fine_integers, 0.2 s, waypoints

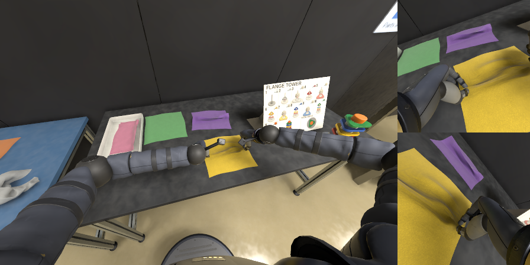R 538 -318 15, 1 -9 -100, 99 13 0, 0, tips 15 26 124, 19 40 122, 7 44 71, -10 40 63, -21 39 57. L 510 -111 14, 4 -38 -93, -99 -14 2, 0, tips 15 -40 122, 16 -54 124, 7 -45 63, -10 -43 56, -22 -41 51. Base. Head -8 46. Camera 127 -11 581, 69 -10 -72, -14 -99 0
53781,-31761,1463,20290,23108,-953,43,1493,2644,12381,1857,4006,12153,653,4369,7092,-1012,4045,6319,-2102,3886,5701,51026,-11139,1354,21521,-18645,4047,0,1465,-4006,12248,1646,-5395,12413,681,-4519,6264,-994,-4267,5615,-2194,-4139,5121,0,0,0,-1410,8020

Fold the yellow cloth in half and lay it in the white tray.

53982,-31812,1146,20288,23097,-960,0,1793,5244,11581,2257,2306,11153,653,4368,6862,-1015,4050,6077,-2003,3988,5441,51157,-10958,825,21567,-18651,3951,0,1769,-5989,11431,2085,-3297,11402,679,-4446,6335,-1003,-4287,5593,-2150,-4134,5171,3,0,0,-1401,8019
